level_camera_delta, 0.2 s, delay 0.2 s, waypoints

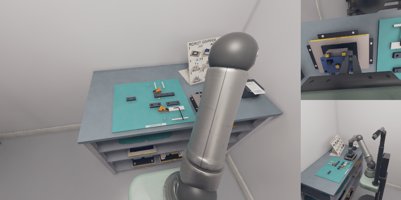R 380 560 529, 0 100 0, -99 0 -13, 9. Base. Head -9 49. Camera 660, 0 75 66, 100 0 0

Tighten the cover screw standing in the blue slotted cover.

R500500500500500500506 B500500500 E499500
